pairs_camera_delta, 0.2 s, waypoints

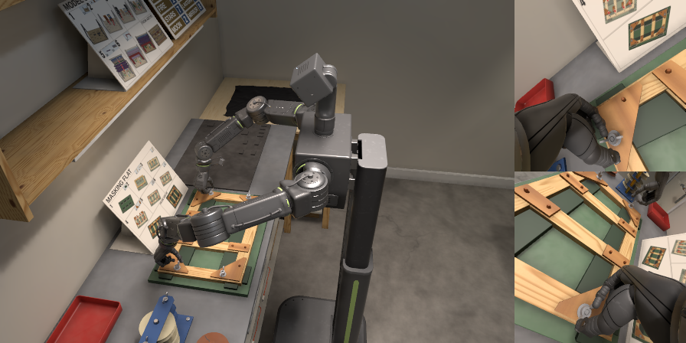R -220 90 1847, 16 55 82, -34 81 -48, 14, tips 21 4 105, 17 32 94, 4 29 64, -8 28 56, -16 29 50. L -313 335 1519, 38 74 55, 92 -29 -25, 14, tips 13 -4 105, 17 -32 94, 4 -29 64, -7 -28 57, -17 -29 51. Base. Camera 1243, -3 -80 -60

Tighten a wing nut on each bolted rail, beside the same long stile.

R: position x=+6 y=+2 z=-3 rotation rx=-1.2 ry=-18.0 rz=-13.5 grip=+1 index index_x=+0 index_y=+0 index_z=-1 middle middle_x=+0 middle_y=+0 middle_z=+0 ring ring_x=+0 ring_y=+0 ring_z=+0 little little_x=+1 little_y=+0 little_z=+0 | L: position x=+0 y=+5 z=-7 rotation rx=-0.7 ry=-18.3 rz=-13.1 grip=-1 thumb thumb_x=+0 thumb_y=+0 thumb_z=+0 index index_x=+0 index_y=+0 index_z=+0 middle middle_x=+0 middle_y=+0 middle_z=+0 ring ring_x=+0 ring_y=+1 ring_z=+1 little little_x=+0 little_y=+0 little_z=+0
